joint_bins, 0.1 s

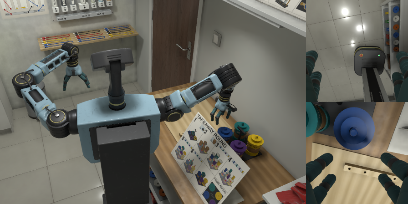R joints 11 127 -59 102 -51 46 39, 256 -600 175, 0 0 -100, -40 91 0, 69, tips 19 -43 131, 19 43 131, -19 43 131, -19 -43 131. L joints 105 38 -93 85 -79 97 -43, 524 181 330, 0 0 -100, 0 -100 0, 112, tips 19 66 131, 19 -66 131, -19 -66 131, -19 66 131. Torso joints 761. Base. Camera -824 67 1207, 77 -19 -61, -23 -97 2

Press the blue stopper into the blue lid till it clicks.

125 131 140 129 129 135 135 159 128 128 128 128 128 128 128 128 128 128 128 128 128 128 128 128 128 128 128 255 128 128 128 128 128 128 128 128 128 128 128 128 128 128 128 128
